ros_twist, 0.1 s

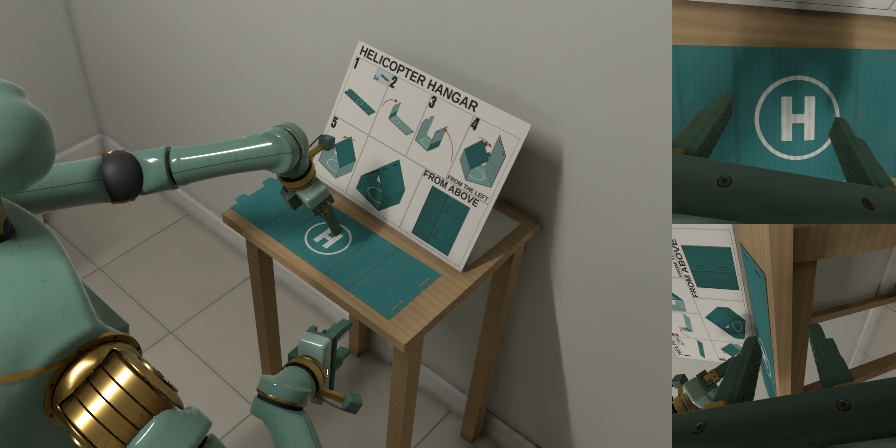R 506 -185 16, 90 25 -35, -31 -20 -93, 44. L 681 38 46, 35 -10 -93, -22 -98 2, 88. Base. Camera -66 -722 1008, 53 51 -68, 69 -72 -1

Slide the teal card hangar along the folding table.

right_twist: {linear: {x: 0.001, y: 0.002, z: -0.011}, angular: {x: 0.00, y: 0.00, z: 0.00}}
right_gripper: {position: 0.044}
left_twist: {linear: {x: 0.000, y: 0.000, z: 0.000}, angular: {x: 0.00, y: 0.00, z: 0.00}}
left_gripper: {position: 0.088}
cmd_vel: {linear: {x: 0.000, y: 0.000}, angular: {z: 0.00}}
